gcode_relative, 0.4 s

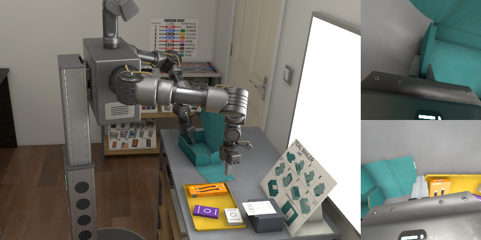R 515 -251 859, 0 0 -100, 4 -100 0, 0. L 499 136 818, 37 2 -93, 4 -100 0, 9. Base. Camera -245 -1581 1821, 33 84 -43, 94 -34 5

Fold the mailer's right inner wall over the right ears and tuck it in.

T1 G91 G1 X6.3 Y0.2 Z-23.3
T2 G91 G1 X0.6 Y-1.8 Z10.6 A-0.1 B0.0 C0.0 S0.0
